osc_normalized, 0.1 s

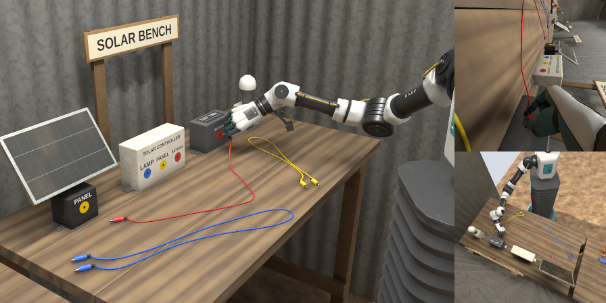R 594 -540 902, 61 -42 -67, 56 83 0, 0, tips 15 37 124, 16 60 126, 7 45 62, -10 43 56, -22 41 51. Base. Camera 515 1034 1539, 5 -91 -40, -100 -6 2

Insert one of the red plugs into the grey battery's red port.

[0.010, -0.007, 0.002, 0.000, 0.000, 0.000, 1.00, 0.000, 0.000, 0.000, 0.000, 0.000, 0.000, 0.000, 0.000, 0.000, 0.000, 0.000, 0.000, 0.000, 0.000, 0.000, 0.000, 0.000, 0.000]
